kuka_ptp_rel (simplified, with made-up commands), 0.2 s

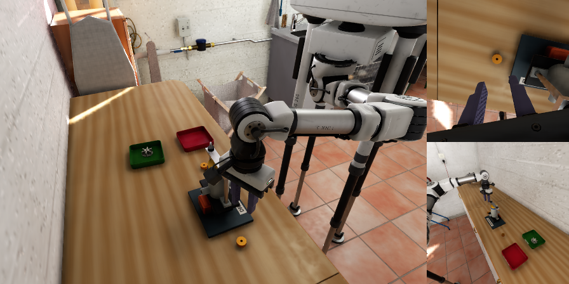R joints -52 103 82 87 77 98 -39, 787 71 1090, 0 0 -100, 4 -100 0, 33. Torso joints 688. Base. Camera 1114 306 1561, -57 -57 -60, -70 72 -2

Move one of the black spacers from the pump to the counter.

PTP_REL {A1 0.90, A2 0.87, A3 -2.43, A4 -1.03, A5 -0.67, A6 2.59, A7 7.03}
